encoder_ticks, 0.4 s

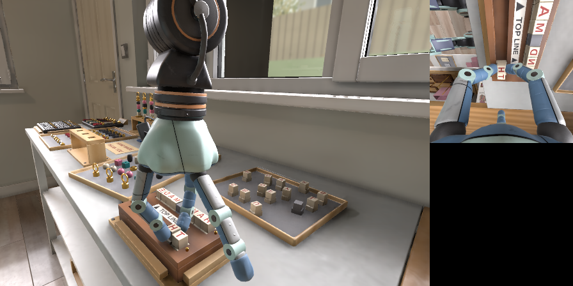R joints 13 19 127 6 28 14, 335 -79 817, -5 2 -100, 85 -53 -5, 80, tips 0 -16 147, 14 8 147, -97 56 127. Torso joints 212. Base. Camera 183 -297 1003, 69 68 -25, 71 -71 2
2191,2262,3488,2111,2363,2211,80,0,-16,147,14,8,147,-97,56,127,212,0,0,2048

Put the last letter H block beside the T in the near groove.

2225,2266,3499,2226,2347,2072,65,0,-13,146,11,5,145,-98,56,126,212,0,0,2048
